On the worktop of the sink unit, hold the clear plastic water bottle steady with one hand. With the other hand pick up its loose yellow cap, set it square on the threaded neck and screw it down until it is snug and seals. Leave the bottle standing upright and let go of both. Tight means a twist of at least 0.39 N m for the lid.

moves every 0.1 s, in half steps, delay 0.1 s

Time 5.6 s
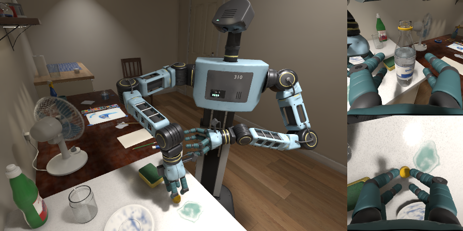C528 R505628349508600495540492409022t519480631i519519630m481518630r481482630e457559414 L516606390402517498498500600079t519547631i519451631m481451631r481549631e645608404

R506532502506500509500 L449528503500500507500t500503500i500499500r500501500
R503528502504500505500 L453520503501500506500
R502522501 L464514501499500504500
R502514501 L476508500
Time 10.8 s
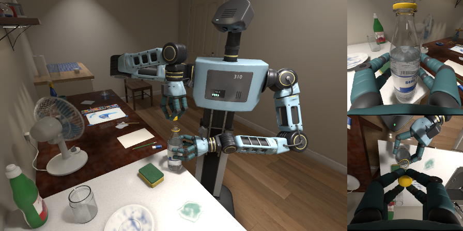C528 R501573388499599487568491427001t520492629i519509629m481509629r481491629e443540439 L504612389401512498498500600051t519533630i519466631m481466631r481533631e635610403

R513524507513500499500
R515530506516500499500
R515532506516500499500
R513530507514500498500
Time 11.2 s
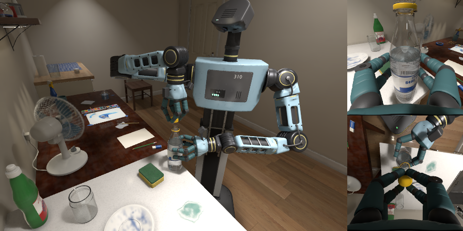C528 R503576389500600493568495427001t520492629i519509629m481509629r481491629e444540437 L504612389401512498498500600051t519533630i519466631m481466631r481533631e635610403

R511526505510500500500
R506522505
R505520504
R503518502
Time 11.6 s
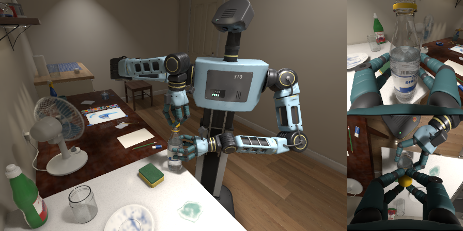C528 R504581389500600499568499426001t520492629i519509629m481509629r481491629e444542434 L504612389401512498498500600051t519533630i519466631m481466631r481533631e635610403

R503518502
R503516502
hold
hold
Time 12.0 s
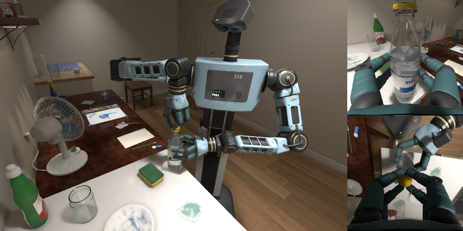C528 R504584389500600500568500426000t520493629i519509629m481509629r481491629e444543434 L504612389401512498498500600051t519533630i519466631m481466631r481533631e635610403

hold
R502502501500530500500
R502502501500560500500i500485493m500485493r500516493
R502502501500594500500e502492501
